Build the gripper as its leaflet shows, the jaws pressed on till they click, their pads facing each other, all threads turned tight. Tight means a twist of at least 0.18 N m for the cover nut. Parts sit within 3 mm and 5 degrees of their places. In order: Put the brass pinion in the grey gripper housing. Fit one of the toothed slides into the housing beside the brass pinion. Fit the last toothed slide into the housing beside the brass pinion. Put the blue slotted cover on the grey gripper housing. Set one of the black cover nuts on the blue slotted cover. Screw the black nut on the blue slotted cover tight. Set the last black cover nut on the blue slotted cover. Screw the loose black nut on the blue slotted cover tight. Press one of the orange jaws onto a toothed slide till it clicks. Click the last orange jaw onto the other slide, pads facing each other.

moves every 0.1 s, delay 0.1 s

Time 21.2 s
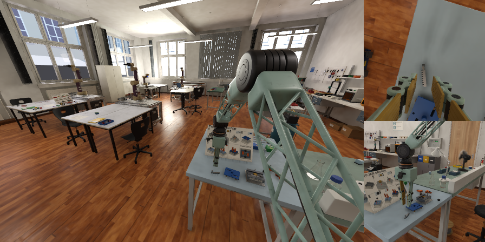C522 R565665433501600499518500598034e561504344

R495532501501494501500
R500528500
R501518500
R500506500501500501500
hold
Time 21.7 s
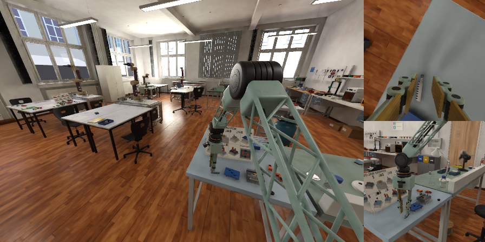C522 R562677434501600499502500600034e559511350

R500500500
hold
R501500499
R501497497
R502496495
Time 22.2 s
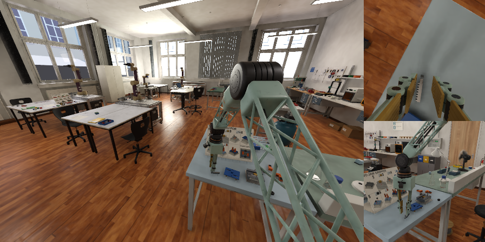C522 R562678434500600500502500600034e559511349

R501507496
R501519499
R500523500
R500515500
R500507500
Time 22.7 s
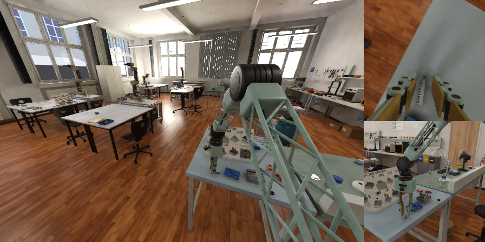C522 R562683433500600500502500600034e560513351

hold
hold
hold
R500500500500500500466
hold
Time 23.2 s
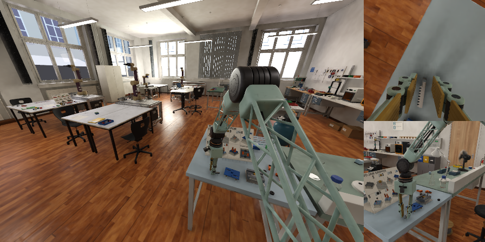C522 R562685433500600500502500600034e560514352

hold
hold
hold
hold
hold
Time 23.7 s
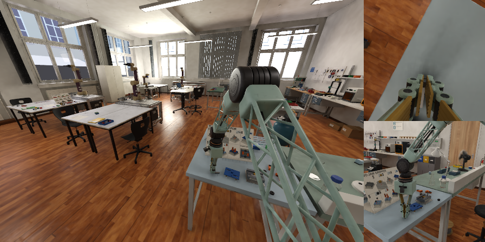C522 R562685433500600500502500600005e560514352

hold
R501492500
R504483499502501500500
R518470498504503500500
R534464497505505500500
R549470496504507500500
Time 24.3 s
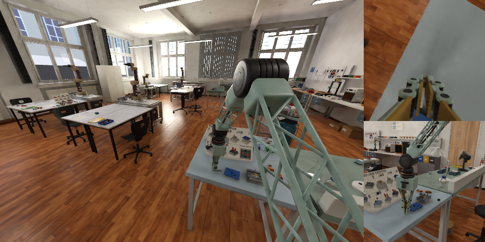C522 R570674432500600506506494600005e564505345

R558483495503508500500
R562495495503509499500
R563498495503509498500
R563500495503509498500
R563500494503509497500
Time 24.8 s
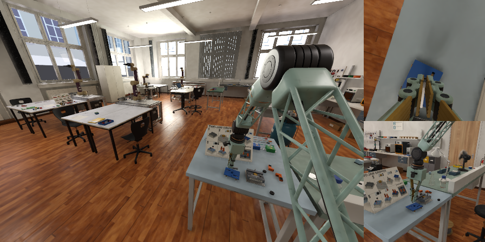C522 R598669430501599511520489597005e578502339

R562500494503509497500
R560500495504508497500
R557500496503508497500
R549500496503507497500
R531502497501504498500
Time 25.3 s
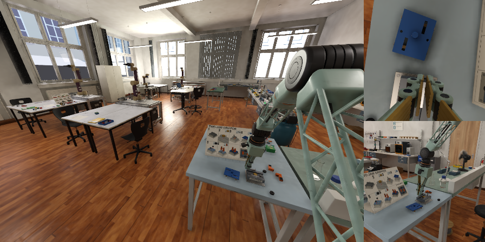C522 R632669427505599516535483592005e598503335

R515506499500502498500
R504509500
R500511500
R499508500
hold
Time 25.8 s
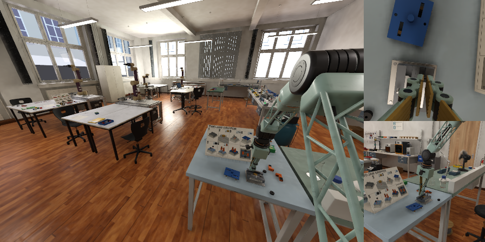C522 R636673426507598516536482592005e600505336

hold
R500499500
R500500500
R500502500
R500504500
R500504500
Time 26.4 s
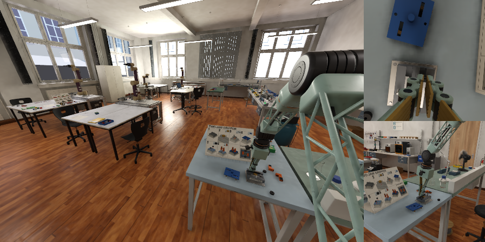C522 R635674426507598516536482592005e600505337

hold
R499501499499500501500
R499501499498500501500
R500502500495500502500
R501502502492500503500
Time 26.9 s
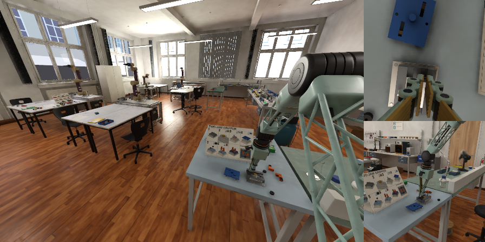C522 R635675426505599513536486592005e601507338

R502502503490500504500
R501502504490500504500
R501501503494500502500
hold
hold
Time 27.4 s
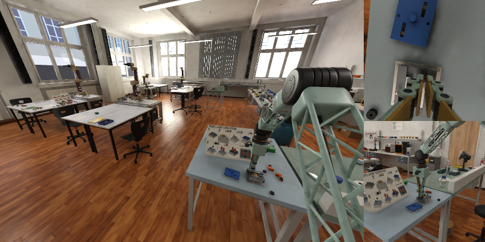C522 R636676427500600499537501593005e603515344

R500501500
R500503500
R500504500
R500504500
hold
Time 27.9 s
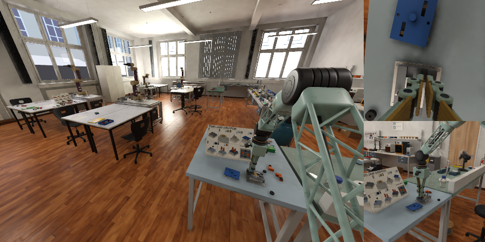C522 R636677427500600500537500593005e603515344

hold
hold
R500501500500500500528
hold
hold
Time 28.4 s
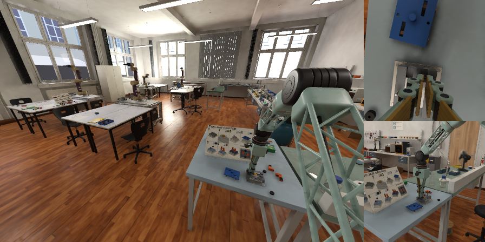C522 R636677427500600500537500593008e603515344

R500500500
hold
hold
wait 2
R497494501
R492487501500501500500
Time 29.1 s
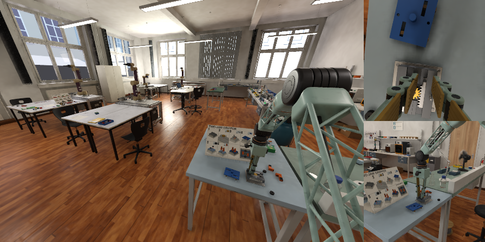C522 R635677427500600500537500593034e602515344

R477485502500502500500
R461489504500504500500
R447495505499505500500
R443499505499505500500
R446500505500505500500
